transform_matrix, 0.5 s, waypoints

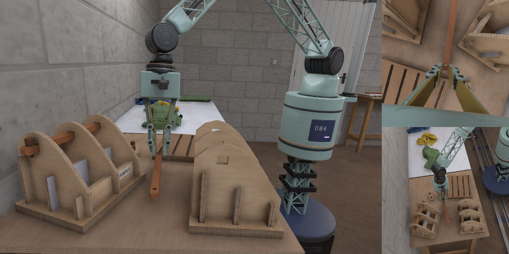R 551 -801 61, 14 0 -99, 6 -100 1, 19. Camera 1235 -729 338, -96 4 -28, 3 100 4
matrix: 0.988 0.061 0.141 0.551 0.062 -0.998 -0.004 -0.801 0.141 0.013 -0.990 0.061; gripper: 0.019

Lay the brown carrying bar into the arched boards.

matrix: 0.989 0.046 0.143 0.376 0.046 -0.999 0.007 -0.774 0.143 0.000 -0.990 0.165; gripper: 0.000
